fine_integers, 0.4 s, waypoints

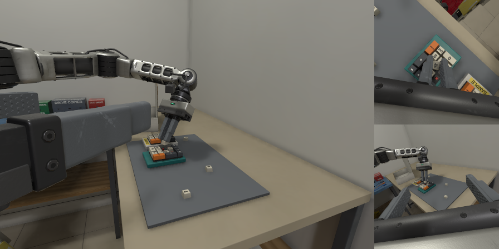R 374 -127 265, 45 89 -7, 89 -45 0, 110. L 442 299 84, -39 -40 -83, -72 70 0, 15. Camera 449 -287 299, 10 95 -28, 99 -10 2
37397,-12681,26500,-16048,-9930,-14955,11000,44215,29905,8399,10084,-23757,3019,1499

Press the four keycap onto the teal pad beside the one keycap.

37390,-12694,26508,-16041,-9932,-14954,11000,43634,32232,7387,4189,-25240,1249,1289
